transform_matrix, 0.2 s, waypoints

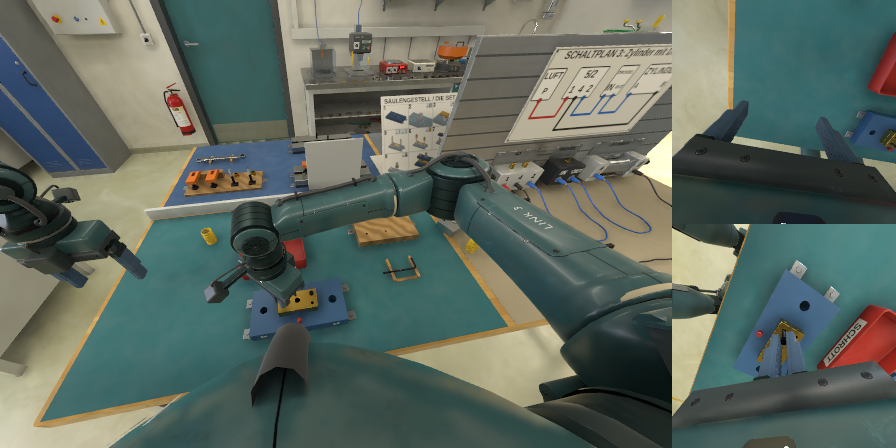R 343 61 84, 0 0 -100, 70 71 0, 9. L 410 369 151, 0 0 -100, 0 -100 0, 95. Base. Head -10 45. Camera 109 -14 520, 70 -12 -71, -17 -99 0
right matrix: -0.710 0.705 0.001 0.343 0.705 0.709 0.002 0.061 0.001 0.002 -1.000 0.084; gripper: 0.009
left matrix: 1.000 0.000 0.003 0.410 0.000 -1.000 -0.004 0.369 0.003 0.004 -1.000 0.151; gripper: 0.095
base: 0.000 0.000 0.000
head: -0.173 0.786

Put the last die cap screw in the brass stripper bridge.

right matrix: -0.710 0.704 0.000 0.342 0.704 0.710 0.003 0.062 0.002 0.002 -1.000 0.082; gripper: 0.000
left matrix: 1.000 0.000 0.001 0.410 0.000 -1.000 -0.006 0.369 0.001 0.006 -1.000 0.151
